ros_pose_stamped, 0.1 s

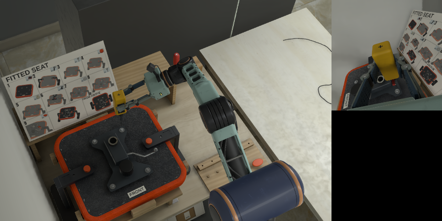R 619 198 454, 16 91 -38, 98 -17 0, 41. Base. Camera -265 526 1865, 46 -27 -84, -47 -88 3
pose: {position: {x: 0.6193, y: 0.1984, z: 0.4543}, orientation: {x: -0.637, y: -0.534, z: -0.426, w: 0.358}}
gripper: {position: 0.0413}
base: {forward: 0.0000, left: 0.0000, turn_left: 0.000}

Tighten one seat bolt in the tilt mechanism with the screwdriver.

pose: {position: {x: 0.6183, y: 0.2004, z: 0.4403}, orientation: {x: -0.640, y: -0.531, z: -0.421, w: 0.363}}
gripper: {position: 0.0279}
